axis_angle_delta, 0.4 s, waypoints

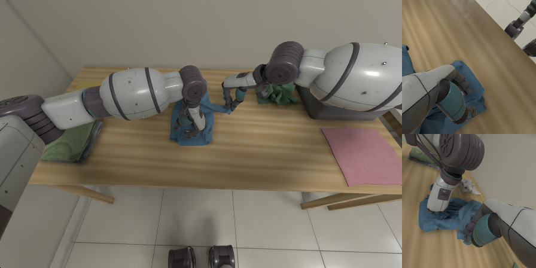R 635 -164 921, 1 0 -100, 71 71 1, 0, tips 21 48 154, 31 63 155, 6 60 155. L 584 49 824, 8 64 -76, 10 76 65, 36, tips 21 -28 153, 29 -86 155, 6 -84 154. Base. Head -5 57. Camera 203 -6 1385, 54 -4 -84, -8 -100 0

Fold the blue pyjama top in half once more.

right position: 0.0 0.0 0.0; gripper: 0.0; thumb: 0.4 3.1 -1.3; index: -0.3 -2.1 -0.9; middle: 0.1 -0.9 -0.5
left position: 0.1 -0.4 0.4; rotation: -0.95 -0.24 -0.18 0.3; gripper: 4.1; thumb: 0.0 0.1 0.0; index: 0.0 -0.3 -0.1; middle: 0.0 -0.4 0.1
base: 0.0 0.0 0.0
head: 0.1 0.0
